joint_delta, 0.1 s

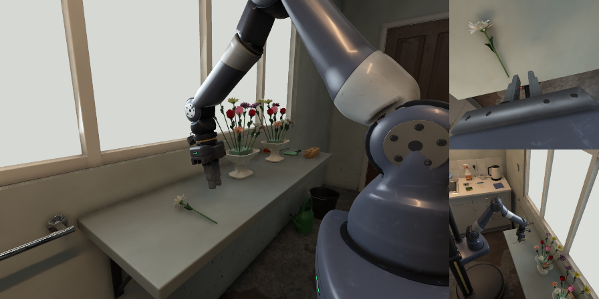R joints 21 46 85 -5 61 -6, 461 -169 91, -20 0 -98, -20 -98 4, 20. Torso joints 539. Base. Camera 205 390 324, 36 -91 -21, -93 -37 0

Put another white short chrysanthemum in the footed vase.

R466568400527615538500 B500500500
